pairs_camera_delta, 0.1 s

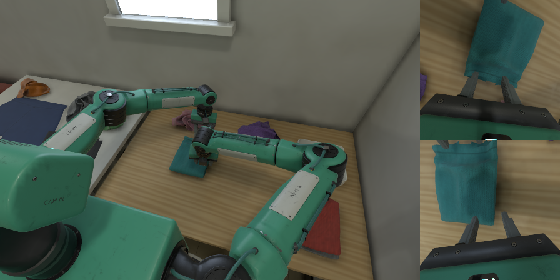R -27 95 946, -4 46 89, 100 10 -1, 49. L -36 -24 1041, -10 77 63, -99 -15 3, 49. Base. Camera 871, -5 -64 -77

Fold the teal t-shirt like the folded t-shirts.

R: position x=-6 y=+8 z=+8 rotation rx=+0.3 ry=+2.3 rz=+3.9 | L: position x=+17 y=+15 z=+0 rotation rx=+0.4 ry=+2.6 rz=+4.0
